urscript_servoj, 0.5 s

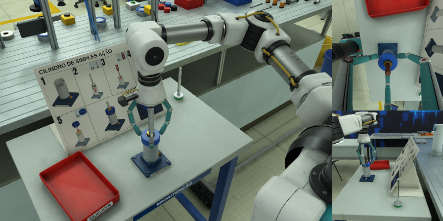R joints 107 27 -90 99 -79 94 -70, 478 -7 118, 0 0 -100, 79 -61 0, 62, tips 0 -38 199, 33 19 199, -32 19 199. Torso joints 273. Camera -2 392 742, 55 -53 -64, -68 -74 2
servoj([1.8761, 0.4785, -1.5689, 1.7342, -1.3809, 1.6409, -1.2276])
rq_move(164)
set_thumb([0.000, -0.038, 0.199])
set_index([0.033, 0.019, 0.199])
set_middle([-0.032, 0.019, 0.199])
set_torso([0.273])

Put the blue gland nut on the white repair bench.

servoj([1.9455, 0.4782, -1.6505, 1.7365, -1.3321, 1.5798, 0.0184])
rq_move(163)
set_torso([0.272])
